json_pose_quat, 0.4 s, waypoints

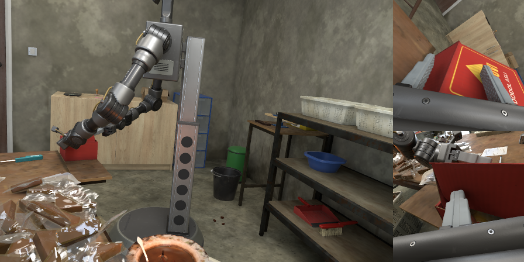R 390 28 130, 43 88 -17, 90 -44 0, 0. L 514 104 110, 48 -86 -20, -58 -48 66, 76. Base. Camera -56 1688 522, -7 -98 -19, -99 5 10
{"right": {"position": [0.390, 0.028, 0.130], "rotation": [0.340, -0.650, -0.405, -0.546], "gripper": 0.000}, "left": {"position": [0.514, 0.104, 0.110], "rotation": [0.494, 0.764, -0.127, 0.394], "gripper": 0.076}, "base": [0.000, 0.000, 0.000]}

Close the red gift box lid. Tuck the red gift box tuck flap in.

{"right": {"position": [0.372, -0.005, 0.131], "rotation": [0.337, -0.650, -0.405, -0.547]}, "left": {"position": [0.510, 0.101, 0.106], "rotation": [0.473, 0.757, -0.169, 0.417]}}
